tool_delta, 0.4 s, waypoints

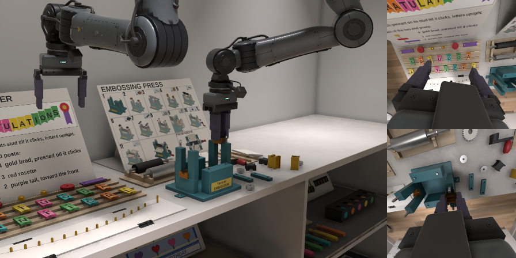R 76 267 1236, 0 100 -1, 72 0 70, 25. L -337 160 1120, -7 99 7, 88 3 46, 94. Base. Camera 413, 0 20 98, 100 -1 0

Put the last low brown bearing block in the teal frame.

R500500538500500500475 L500500500 B500500500
